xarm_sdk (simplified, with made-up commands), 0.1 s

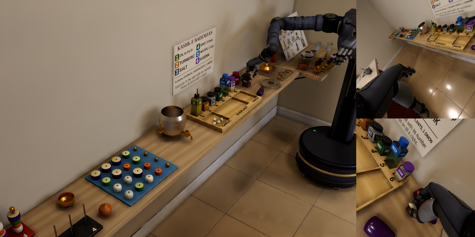R 541 -510 111, -8 -3 -100, 36 -93 0, 4, tips 15 33 124, 16 58 125, 7 44 63, -10 42 56, -22 41 51. L 546 15 367, 0 0 -100, -93 37 0, 96, tips 15 12 123, 21 -106 124, 4 -106 125, -13 -107 122, -28 -104 102. Base. Camera 2626 462 1192, -68 -51 -53, -60 80 1
right.set_servo_cartesian([541.1, -509.6, 110.5, 179.9, 5.2, 21.1])
right.set_gripper_position(33)
right.move_thumb(15.4, 32.6, 124.2)
right.move_index(16.5, 58.3, 125.3)
right.move_middle(6.5, 44.5, 63.1)
right.move_ring(-10.3, 42.0, 56.2)
right.move_little(-21.9, 41.5, 50.8)
left.set_servo_cartesian([545.7, 15.3, 366.9, 179.8, 0.1, -111.6])
left.set_gripper_position(850)
left.move_thumb(15.0, 12.0, 123.1)
left.move_index(21.1, -105.6, 124.2)
left.move_middle(4.0, -106.2, 125.3)
left.move_ring(-12.6, -106.9, 121.5)
left.move_little(-28.2, -104.4, 102.2)
base.move(0.0, 0.0, 0.0)

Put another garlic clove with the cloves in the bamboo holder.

right.set_servo_cartesian([571.1, -495.9, 93.2, 179.7, 5.2, 23.3])
right.set_gripper_position(0)
right.move_thumb(16.9, 42.6, 121.2)
right.move_index(17.8, 48.3, 122.0)
right.move_middle(6.5, 44.0, 63.3)
right.move_ring(-10.0, 41.8, 56.5)
right.move_little(-21.2, 40.7, 51.2)
left.set_servo_cartesian([545.5, 15.2, 367.0, 179.8, 0.1, -111.6])
base.move(-0.1, 0.0, 0.0)
